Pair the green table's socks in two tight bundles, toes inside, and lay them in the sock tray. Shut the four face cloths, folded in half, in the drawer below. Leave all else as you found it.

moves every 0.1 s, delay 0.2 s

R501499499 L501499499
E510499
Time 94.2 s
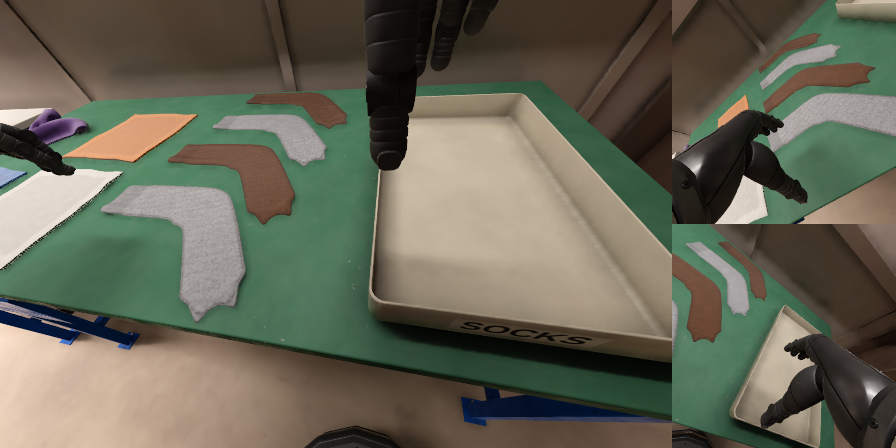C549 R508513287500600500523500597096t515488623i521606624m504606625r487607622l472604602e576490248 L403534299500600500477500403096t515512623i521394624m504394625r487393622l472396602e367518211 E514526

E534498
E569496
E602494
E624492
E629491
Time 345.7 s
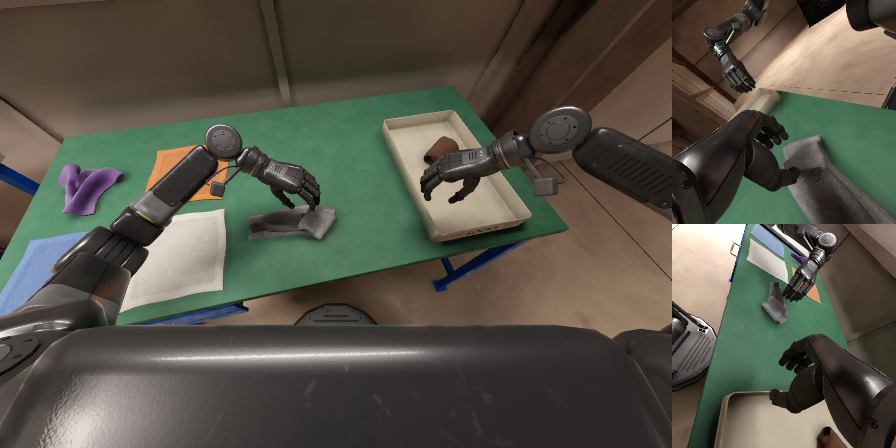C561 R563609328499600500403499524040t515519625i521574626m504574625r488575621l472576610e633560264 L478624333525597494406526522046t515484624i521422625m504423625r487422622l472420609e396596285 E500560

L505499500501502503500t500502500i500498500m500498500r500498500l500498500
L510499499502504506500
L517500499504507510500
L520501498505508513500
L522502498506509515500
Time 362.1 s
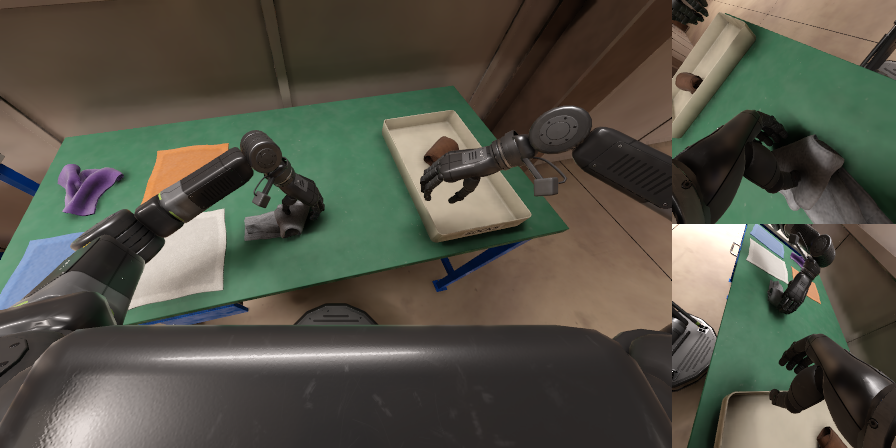C561 R563609328499600500403499524040t515519625i521574626m504574625r488575621l472576610e632560264 L475639335476597500403476504055t515488624i521418626m504418625r488417622l472415609e403594293 E500560

hold
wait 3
L499499498
Lt499500501
hold
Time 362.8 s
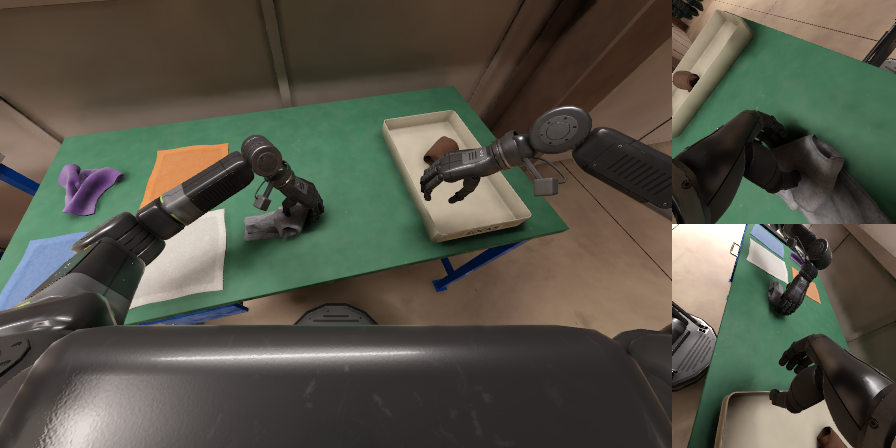C561 R563609328499600500403499524040t515519625i521574626m504574625r488575621l472576610e633560264 L474641335476597501403476504055t515489624i521418626m504418625r488417622l472415609e402595292 E500560

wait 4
L499500500t500500499
hold
Lt501500499
L499500499
L499501499
hold
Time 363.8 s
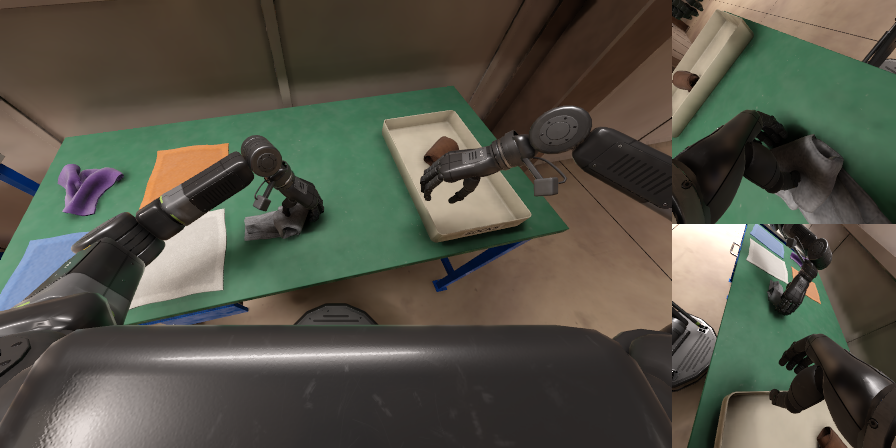C561 R563609328499600500403499524040t515519625i521574626m504574625r488575621l472576610e633560264 L474641335476597500403476504055t515489624i521418626m504418625r488417622l472415609e402595292 E500560

hold
Lt500500501
L499500499
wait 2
L498500500
hold
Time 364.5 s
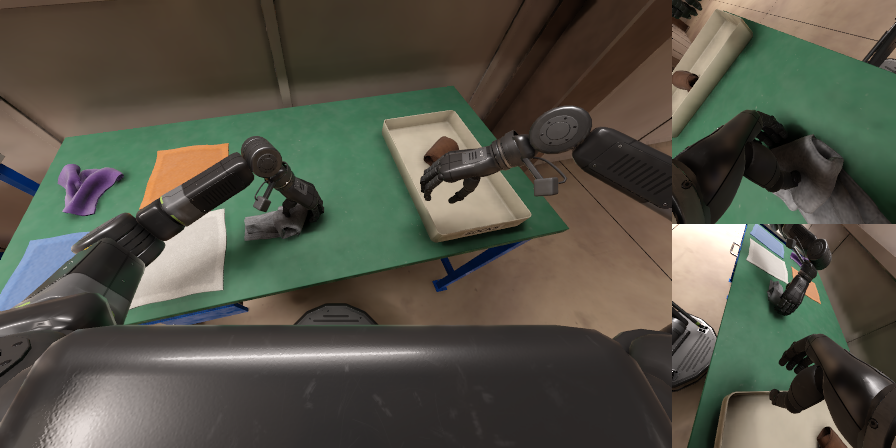C561 R563609328499600500403499524040t515519625i521574626m504574625r488575621l472576610e633560264 L474641335476597501403476504056t515489625i521418626m504418625r488417622l472415609e402595292 E500560

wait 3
Lt500499500i500502500m500502500r500502500l500502500
L499500499t500497500m500501500r500506500l500506500
L498500499500500501500t500499500m500501500r500502500l500502500
L497500499t500498500i500501500m500501500r500503500l500503500
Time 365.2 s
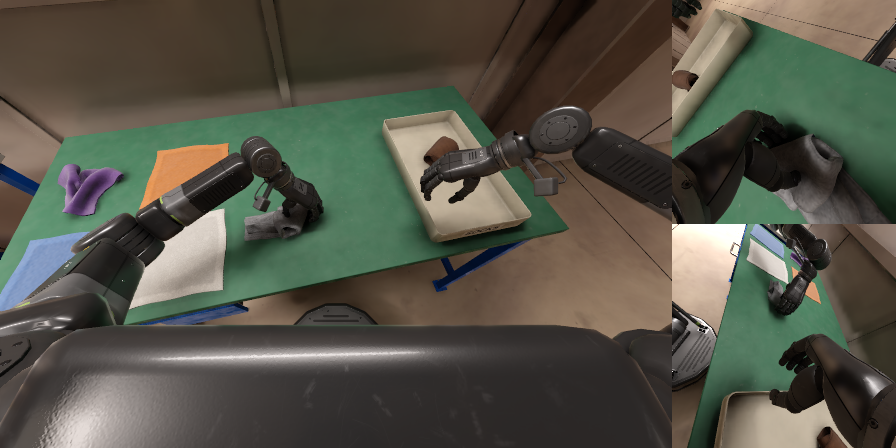C561 R563609328499600500403499524040t515519625i521574626m504574625r488575621l472576610e633560264 L474641335476597501403476504054t515488625i521419626m504419625r488418622l472417609e402595292 E500560

L496500500501500502500t500490499i500506500m500504500r500504500l500504500
L496500500501500502500t501479497i500511499m500506499
L497500500500500503500t503468492i500518497m500510498r500505500l500504500
L497500499500500503500t503471491i500517496m500512498r500507500l500506500
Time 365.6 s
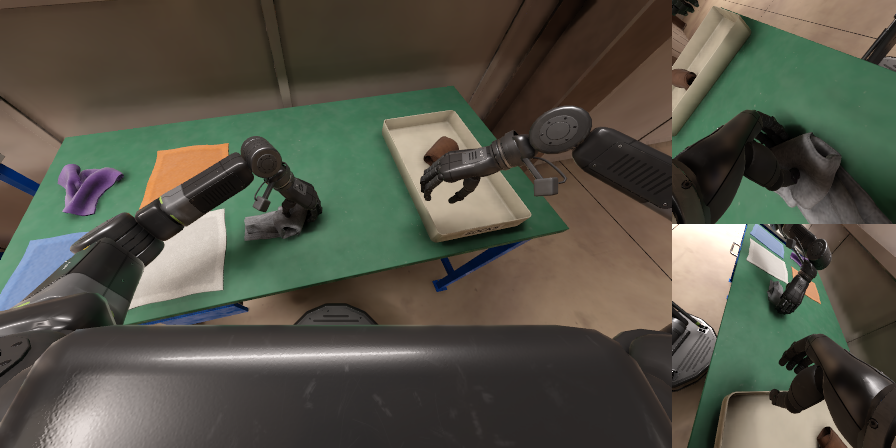C561 R563609328499600500403499524040t515519625i521574626m504574625r488575621l472576610e633560264 L473641335474597501404474504044t515482624i521424626m504422625r488424622l472422609e402595292 E500560

L497500499500500503500t501485496i500510498r500508500l500508500
L497500499500500503500t500497500i500506499m500506500r500508500l500508500
L497500500500500504500t500500501i500505500r500506500l500506500
L497501500500500505500t500502501i500503500m500501501r500503500l500502500
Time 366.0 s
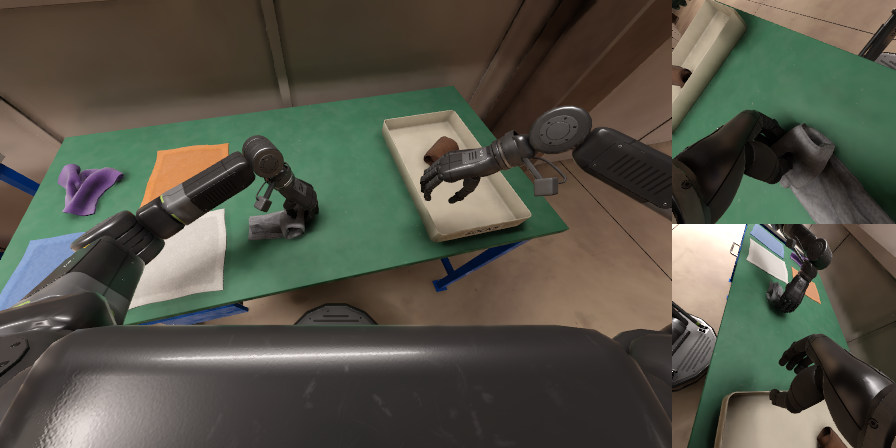C561 R563609328499600500403499524040t515519625i521574626m504574625r488575621l472576610e632560264 L472641335470595501405470504012t516461620i521435624m504433623r488431622l472430609e402594292 E500560

L496501500500500505500t499506502i500500501m500499501r500499500l501499500
L497500499500500505500t499509502i500497500m500498501r500497500l501496500
L497500499500500505500t499506502i500499501m500500501r500499499l500499500
L497500499501500505500t500499500i500501500r500505499l500505500
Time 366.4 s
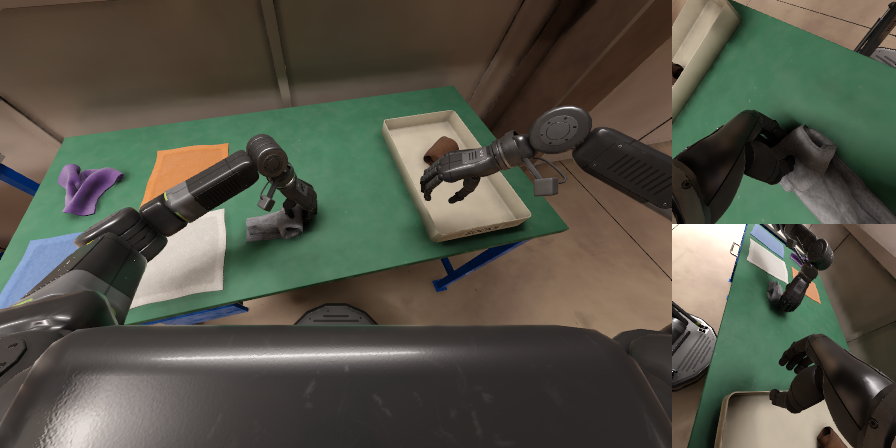C561 R563609328499600500403499524040t515519625i521574626m504574625r488575621l472576610e632560264 L471641335464593501407464504017t516467623i521435625m504434625r487434622l473433609e404594294 E500560

L497500500501500506500t500492498i500505499m500502499
L497500500500500506500t501484496i499509498m500504499r500505500
L498500500500500506500t502480494i499511497m500505498l500502500
L498500499500500504500t503473488i499515494m500508497
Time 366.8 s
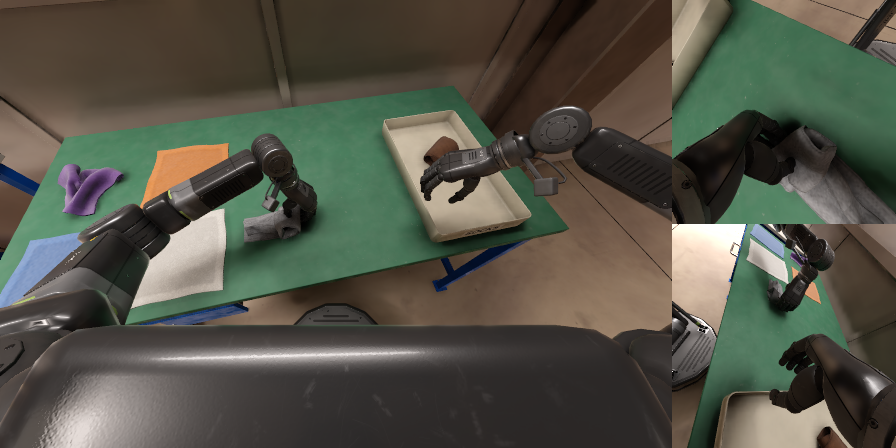C561 R563609328499600500403499524040t515519625i521574626m504574625r488575621l472576610e633560264 L470641335457590502410457504017t515467623i521436625m504435625r487438621l473436609e405593295 E500560

Lt503473488i500516494m500508497r500502500l500502500
L498500499t503474488i500516494
Li499517494m500507498r500502500l500502500
Lt504473487i499518494m501508498r500503500l500502500
hold
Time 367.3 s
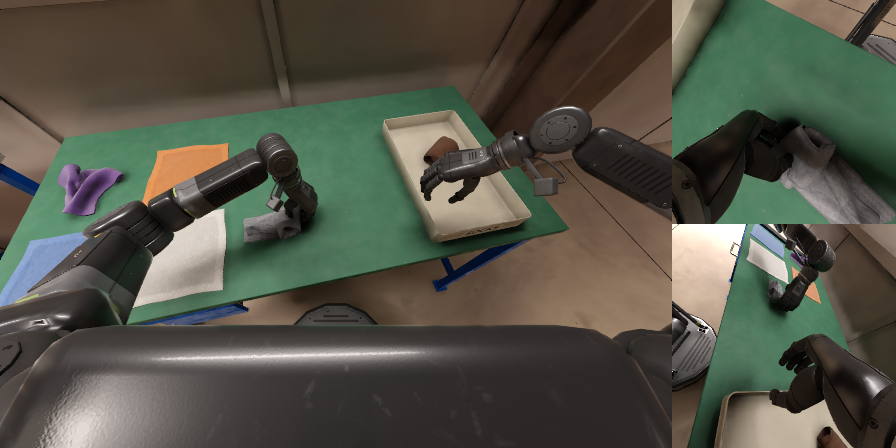C561 R563609328499600500403499524040t515519625i521574626m504574625r488575621l472576610e632560264 L470641335453588502412453504008t516461622i522438625m504438624r487440622l472439609e407593297 E500560

L498501499i499519493m501509497r500503500l500502500
Lt503472486i498520493r500503500l500502500
hold
Lt503471486l500501500
Li499520492m500509496r501502499l500501500
Lt503470485r501503499l500501500
hold
Li498521492
hold
Lm500510496
Lr500502500l500501500
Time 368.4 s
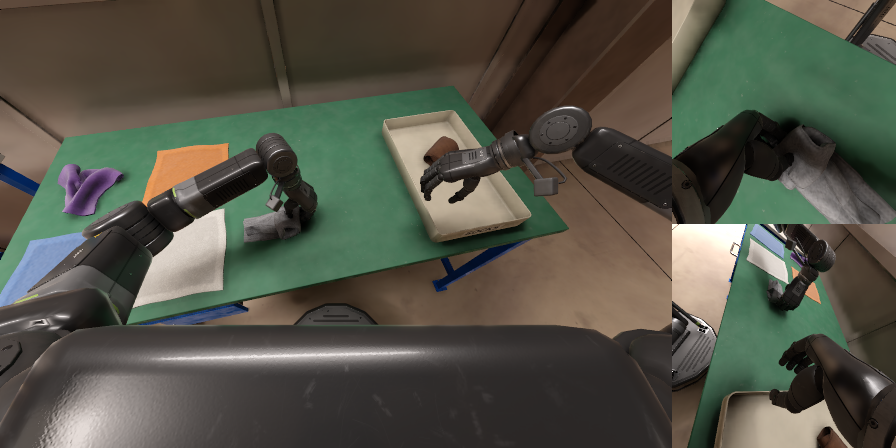C561 R563609328499600500403499524040t515519625i521574626m504574625r488575621l472576610e632560264 L469641335453588502412453504007t516461623i521439626m504440625r488444622l472443609e406593297 E500560

hold
L499499500
L498497499500499498500
L497494499500499496500
L495490499500498492500t504469485r500502499
L494486499500497489500
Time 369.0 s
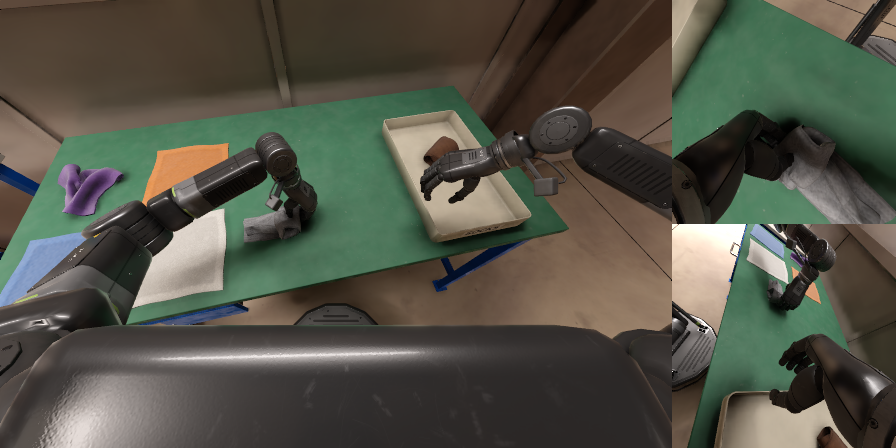C561 R563609328499600500403499524040t515519625i521574626m504574625r488575621l472576610e632560264 L469641335454589501411454503007t516462623i521439626m504441625r487445622l472444609e406592297 E500560

L494485499501496487500
L493487499501497487500i499522491m501510496l500501500
L493489499501497487500r500502500
L492490498500497487500
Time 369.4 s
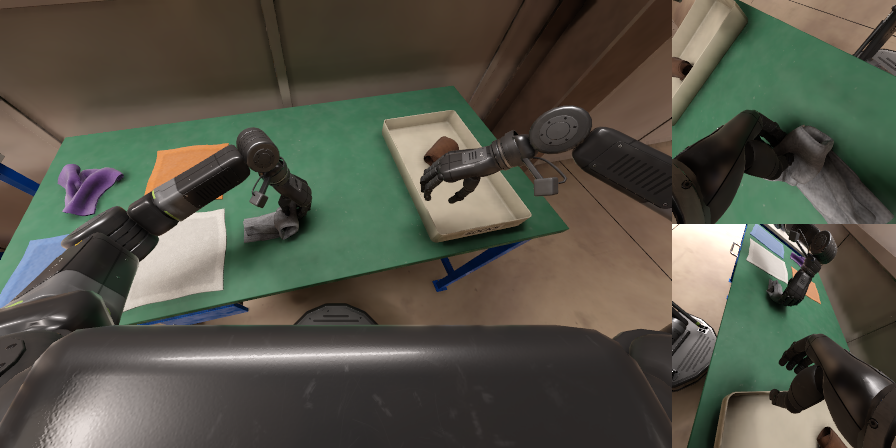C561 R563609328499600500403499524040t515519625i521574626m504574625r488575621l472576610e633560264 L468636335467595500405467500006t516461623i521438626m504441625r487445622l472444609e401592293 E500560

L492491498500496487500t503469484
L491492498501496487500
L491493498501496487500
L490494498501497487500
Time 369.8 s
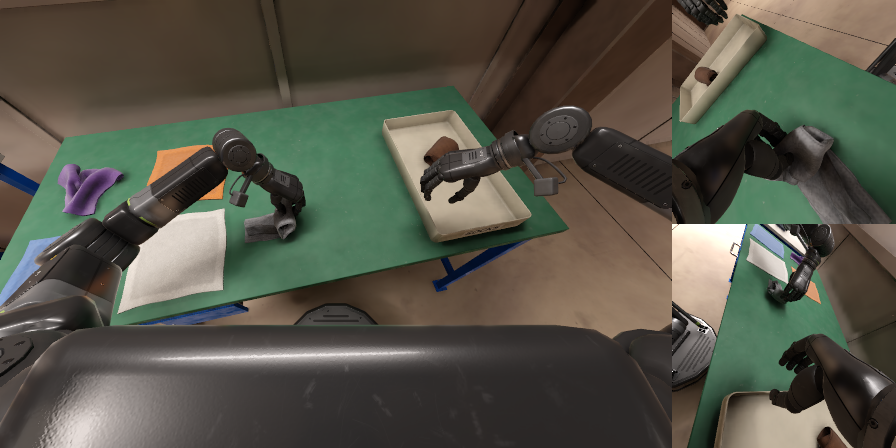C561 R563609328499600500403499524040t515519625i521574626m504574625r488575621l472576610e633560264 L466633335484599500401484495006t516461623i522438626m504440625r487445623l472445609e394592287 E500560

L490495498501497487500
L490496498501497487500
L490498497501496487500
L490499497501496487500i498523491
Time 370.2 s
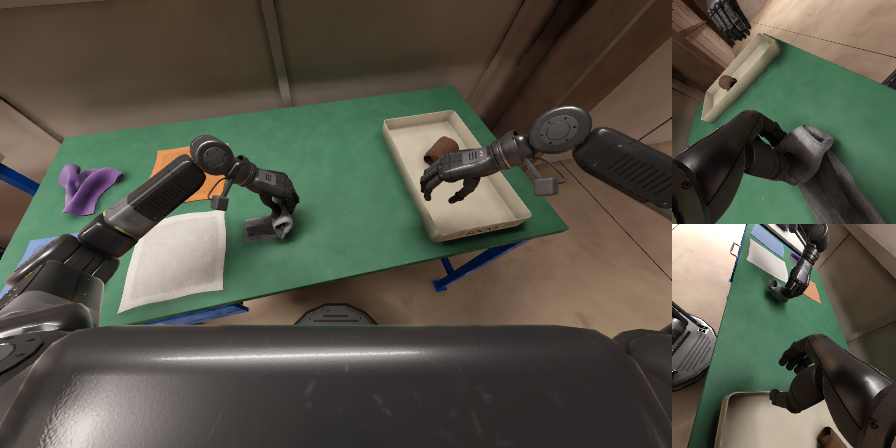C561 R563609328499600500403499524040t515519625i521574626m504574625r488575621l472576610e633560264 L464631334501600501400501491006t516461623i522438626m504440626r487445623l472445609e388592280 E500560

L489499497502497487500
L489499498502497487500m500511495r501503499
L488499498502497487500
L488500497502496487500
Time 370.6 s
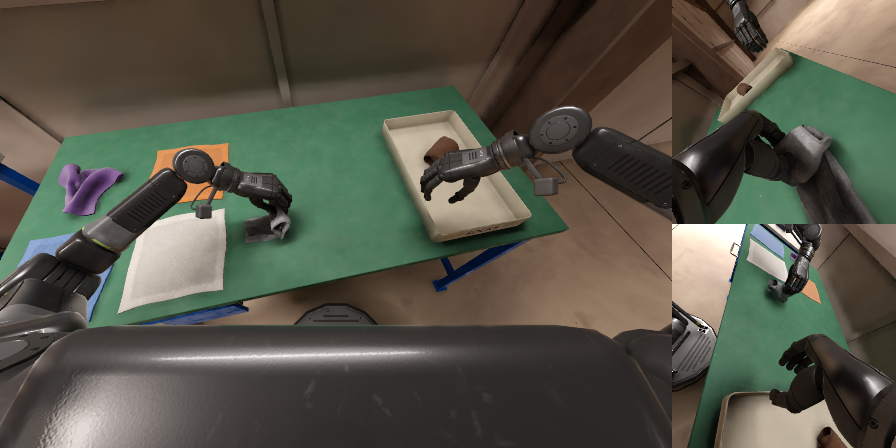C561 R563609328499600500403499524040t515519625i521574626m504574625r488575621l472576610e633560264 L460631333517598503402518487006t515460623i519438626m504440626r487445623l472445609e383593271 E500560

L488500497502496487500
L488500497502496487500r500502499
L488500497502497487500
L488502497502497487500t504470485
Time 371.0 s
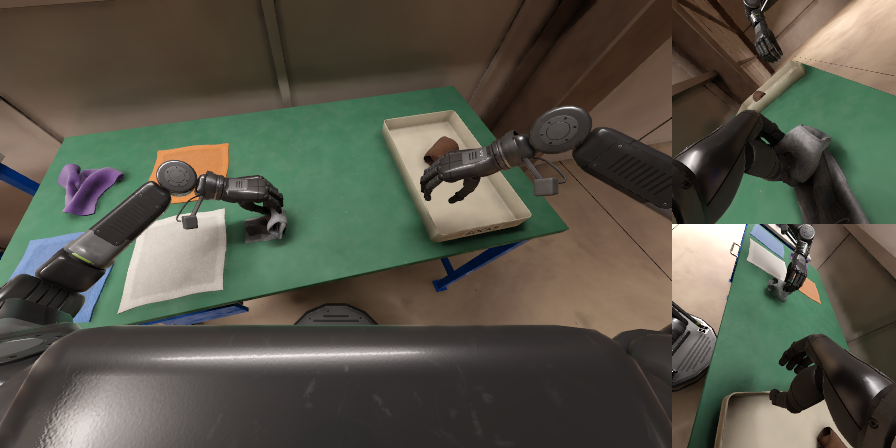C561 R563609328499600500403499524040t515519625i521574626m504574625r488575621l472576610e633560264 L457630333534594507408534483006t515460623i518438626m503441626r488446622l472445609e380593263 E500560

L488503497503497487500
L488505497503496487500l500501500
L488506496503496487500
L487508496503496488500
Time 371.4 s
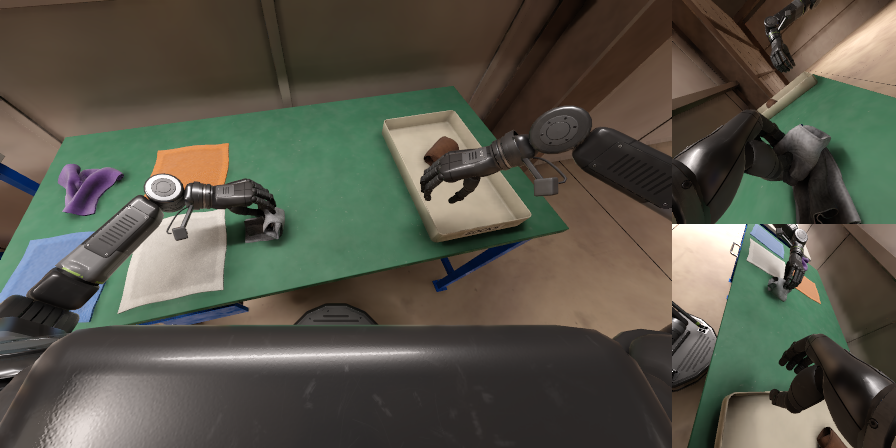C561 R563609329499600500403499524040t515519625i521574626m504574625r488575621l472576610e633560264 L453631332549587511416550481005t515459623i518437627m503440626r487446622l472445609e379596255 E500560

L487510496503497488500
L488513497503497489500
L490514497502498490500
L492512498502498493500e508509494
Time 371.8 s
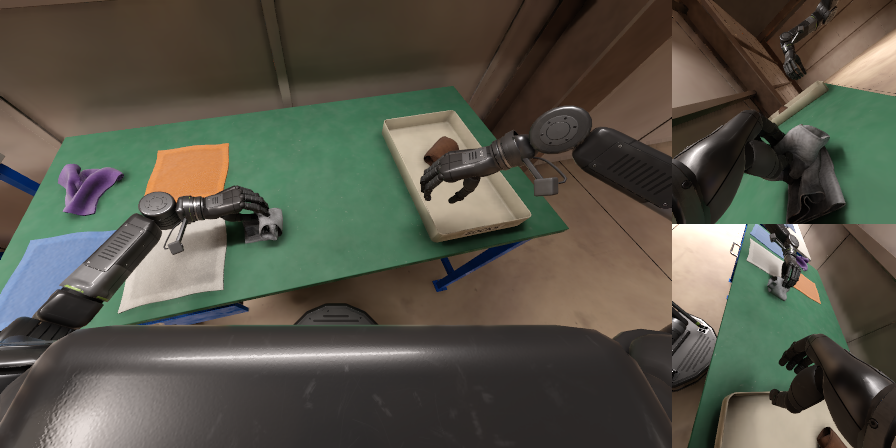C561 R563609329499600500403499524040t515519625i521574626m504574625r488575621l472576610e633560264 L448634331562577517426564479005t515459623i518437627m503440626r487446622l472446609e381600248 E500560

L495508499501499496500e504505497
Le501501499
hold
hold
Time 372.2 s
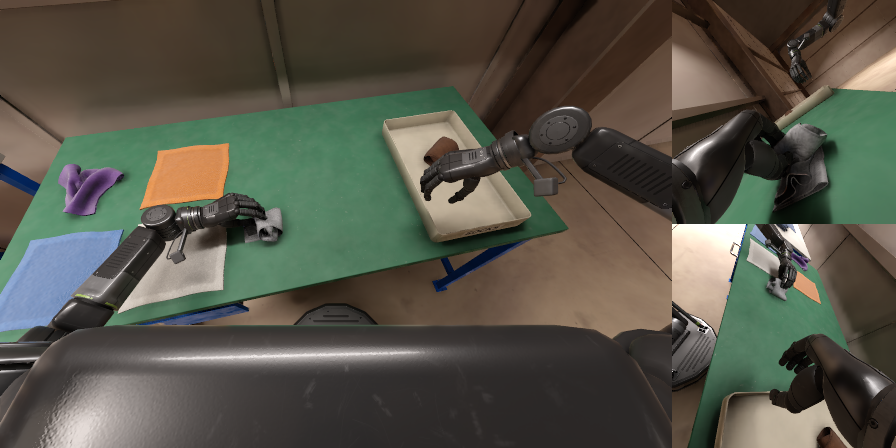C561 R563609329499600500403499524040t515519625i521574626m504574625r488575621l472576610e633560264 L446638330567571520432570479005t516459623i518437627m503440626r487446622l472446609e384604245 E500560

hold
hold
L500500501
L501500501
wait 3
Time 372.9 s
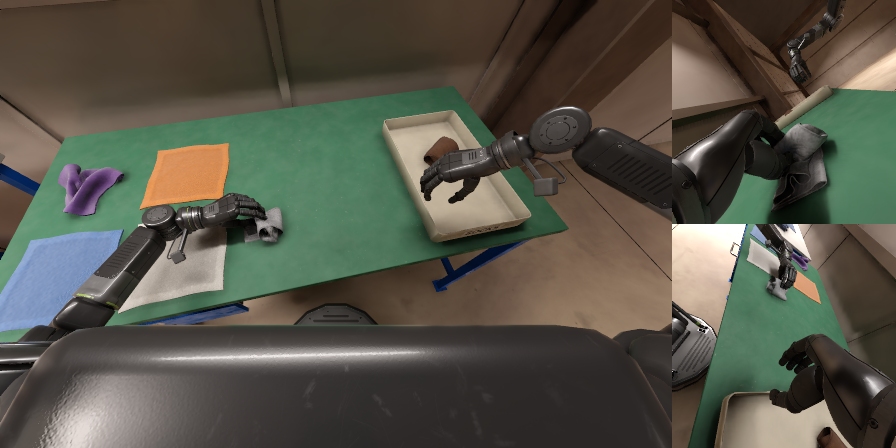C561 R563609329499600500403499524040t515519625i521574626m504574625r488575621l472576610e633560264 L446638330567571520432570479005t516459623i518437627m503440626r487446622l472446609e385605246 E500560

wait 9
L501499501t502479490i502520493m501509496r500500499l500498500
L501498501t501496498i502509497m501502498r500495499l500493500
Lt499506501i502504498m501500499r500494499
L501498501t499511501i500499498m500496499r501491500l500491500
Lt499510501i500498499l500493500
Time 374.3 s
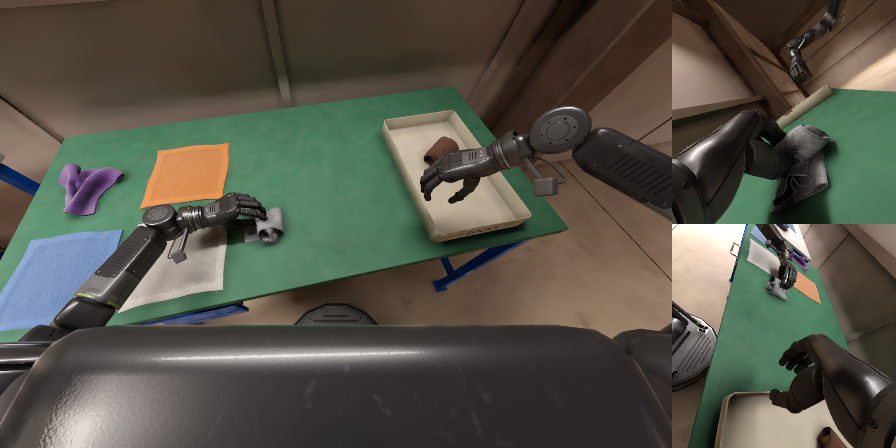C561 R563609329499600500403499524040t515519625i521574626m504574625r488575621l472576610e633560264 L446638330567571520432570479008t516461623i521438626m504439626r487442622l472442609e385605246 E500560

Lt499508501i500497500m500496500r500497500
L501499500m500499500
Li500500501
Li500501500m500501500
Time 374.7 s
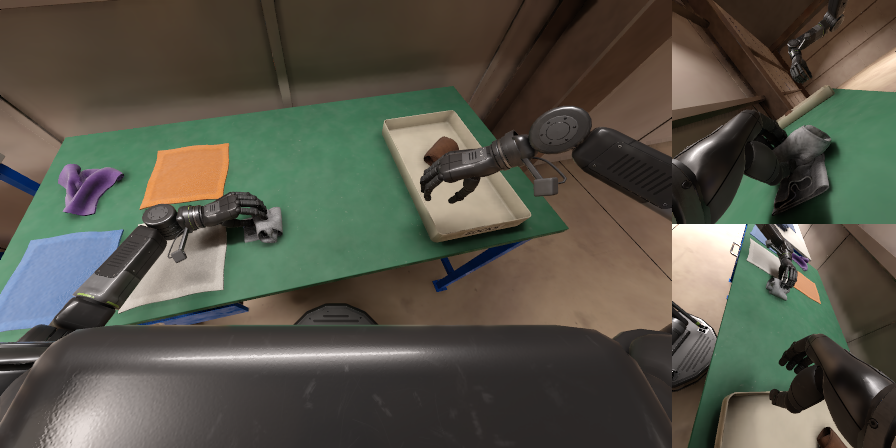C561 R563609329499600500403499524040t515519625i521574626m504574625r488575621l472576610e633560264 L447637331567571520432570479022t515472624i521435625m504435625r488435622l472434609e385605246 E500560

Lt500495499r500505500l501504500
Lt501490498i500503499m500502500l501505500
Lt501489498i500503499
L497497499t501488497i500506498m500502499
L494494498m500502499r500501500l500501500
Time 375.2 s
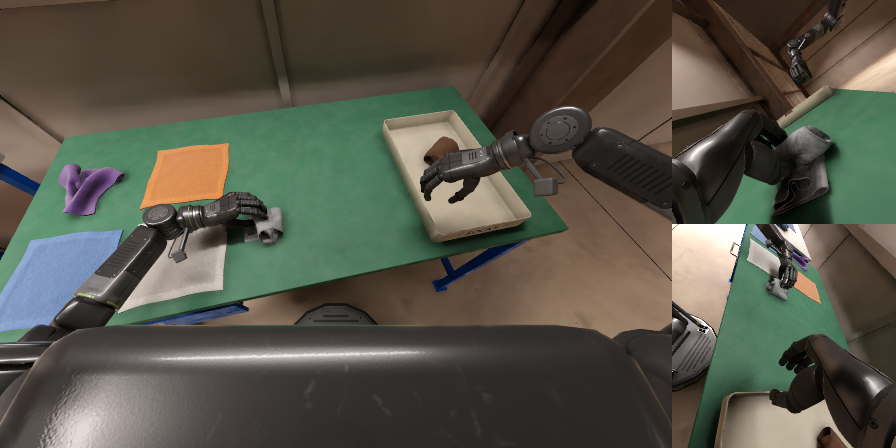C561 R563609329499600500403499524040t515519625i521574626m504574625r488575621l472576610e633560264 L447637331567571520432570479018t515469624i521436625m504436625r487439622l473437609e385605246 E500560

L490490497t500495498i500504499
L488488497t500497499i500503500m500501500
L490486497499501502500t500506502i500495502m500493502r500493502l499493502
L493486498498501506500t500524504i500478503m500482503r500475502l498479501
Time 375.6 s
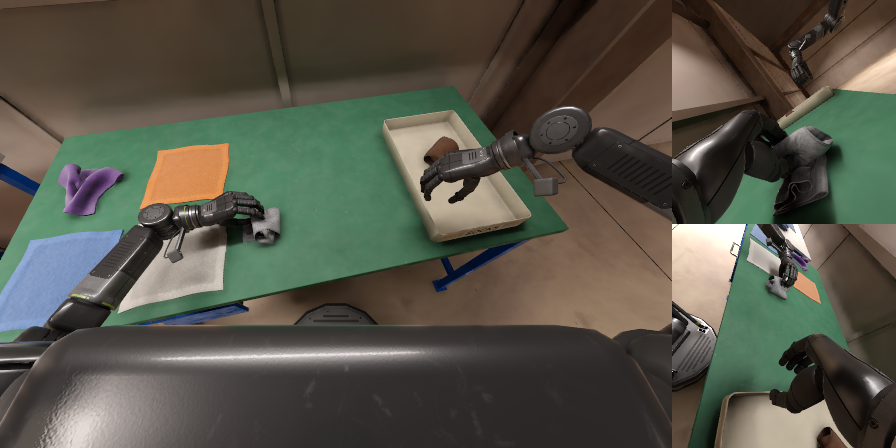C561 R563609329499600500403499524040t515519625i521574626m504574625r488575621l472576610e633560264 L445636330567571520432570479011t515464623i521438625m504437625r487440622l473439609e383603245 E500560

L496486499498501510500t500538502i500468501m500469501r500468501l499468497
L498486500497501513500t500533499i500471498r500470498l500475496
L499487500496501514500m500483498l501483495
L499488500496501514500m500492498e483472510
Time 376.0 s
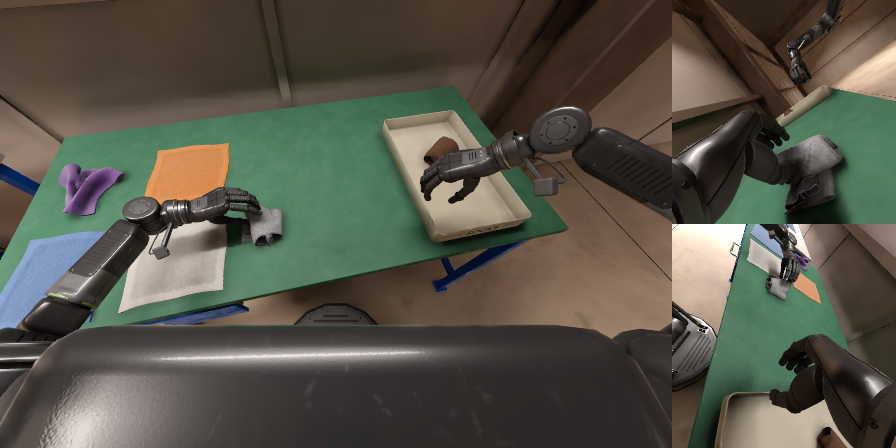C561 R563609329499600500403499524040t515519625i521574626m504574625r488575621l472576610e633560264 L442631329562576518427565479054t515487627i521417628m504419628r487418624l471418610e379598244 E500560

L500488500496501514500l501496498
L500488500496501514500
L501489500496502514500
L501489500496502515500
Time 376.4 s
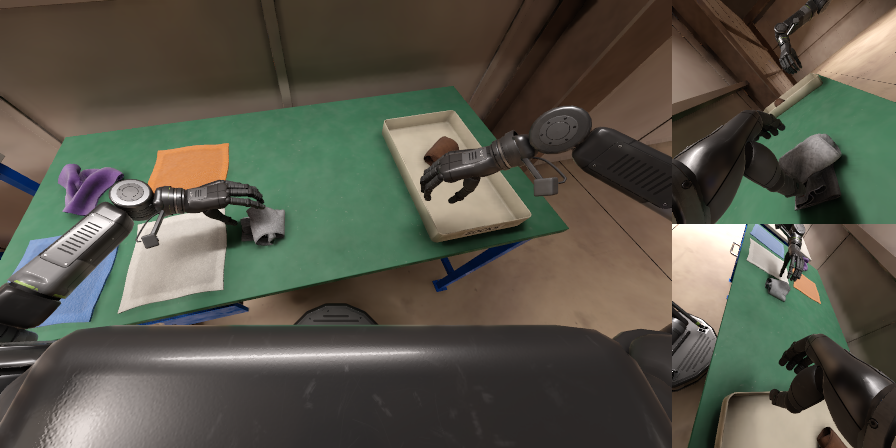C561 R563609329499600500403499524040t515519625i521574626m504574625r488575621l472576610e633560264 L441627329547587513416549477089t515505624i521401625m504401625r487401622l472401605e373588248 E500560

L502490500496502515500
L502491501496501514500
L501493500497501512500
L501494500498500509500
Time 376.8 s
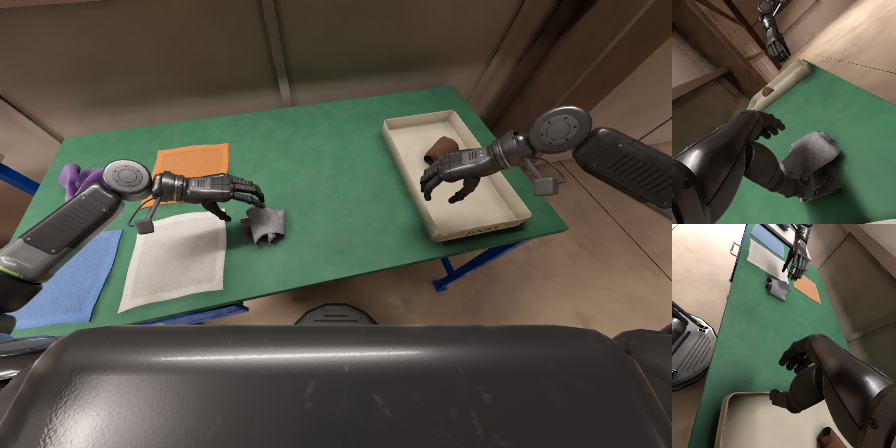C561 R563609329499600500403499524040t515519625i521574626m504574625r488575621l472576610e633560264 L441623329530595508408531477090t515506624i521401625m504401625r487401622l472400605e371581253 E500560

L500497500499500505500
hold
hold
L500499500
